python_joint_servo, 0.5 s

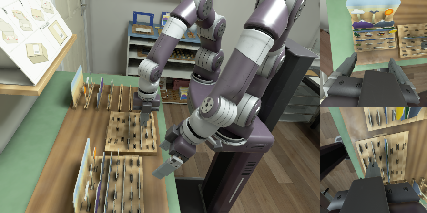R joints -43 21 24 98 -1 37 -48, 345 71 129, 0 -1 -100, 100 2 0, 2. L joints 47 -13 27 134 54 29 -108, 302 318 204, 44 -11 -89, -24 -97 0, 94. Torso joints 711. Base. Camera 399 721 675, -13 -80 -58, -99 7 13
right.servo_j([-0.744, 0.375, 0.419, 1.706, -0.019, 0.645, -0.829])
right.gripper.move(0.002)
left.servo_j([0.816, -0.227, 0.467, 2.341, 0.942, 0.508, -1.889])
left.gripper.move(0.094)
torso.move(0.711)
base.move(0.000, 0.000, 0.000)

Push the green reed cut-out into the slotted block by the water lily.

right.servo_j([-0.846, 0.474, 0.445, 1.645, -0.004, 0.578, -0.741])
right.gripper.move(0.000)
left.servo_j([0.817, -0.228, 0.467, 2.341, 0.943, 0.509, -1.891])
